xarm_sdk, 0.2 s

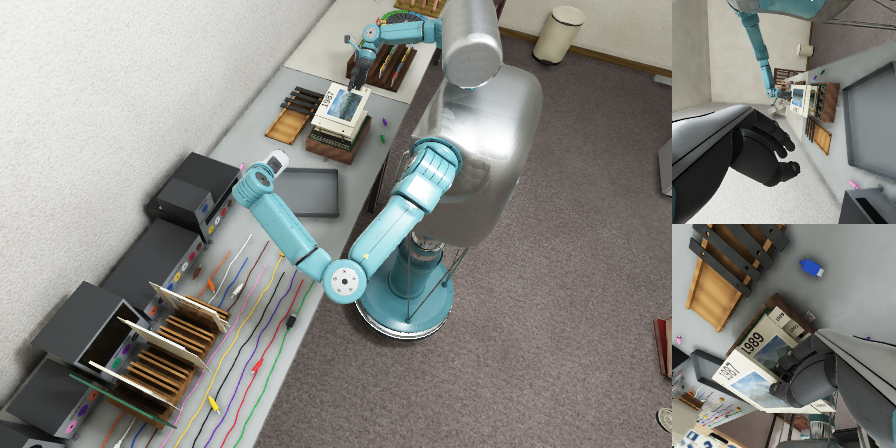R 474 -273 168, -8 100 -6, -5 -6 -100, 1, tips 15 37 124, 24 51 125, 6 53 125. L 466 291 301, 61 -33 -72, 26 94 -21, 15, tips 15 -32 124, 23 -62 125, 7 -62 125. Base. Camera 14 869 1110, 21 -52 -83, -89 -45 5
right.set_servo_cartesian([474.2, -273.2, 167.7, -93.3, 3.0, 4.3])
right.set_gripper_position(7)
right.move_thumb(15.1, 36.5, 123.7)
right.move_index(24.0, 51.5, 125.0)
right.move_middle(6.0, 53.0, 124.8)
left.set_servo_cartesian([466.0, 290.7, 300.9, -163.6, 40.9, 175.7])
left.set_gripper_position(131)
left.move_thumb(15.2, -32.2, 124.0)
left.move_index(23.4, -61.9, 125.2)
left.move_middle(6.6, -62.0, 125.2)
base.move(0.0, 0.0, 0.0)

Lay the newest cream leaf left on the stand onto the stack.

right.set_servo_cartesian([473.0, -274.3, 162.2, -93.2, 3.5, 4.2])
right.set_gripper_position(3)
right.move_thumb(17.3, 51.7, 118.1)
right.move_index(22.1, 43.8, 122.2)
right.move_middle(5.6, 47.7, 122.5)
left.set_servo_cartesian([466.0, 290.9, 300.8, -163.6, 40.9, 175.7])
left.set_gripper_position(130)
left.move_thumb(15.2, -32.5, 124.3)
left.move_index(23.4, -62.3, 125.3)
left.move_middle(6.2, -62.0, 124.8)
base.move(0.0, 0.1, 0.0)
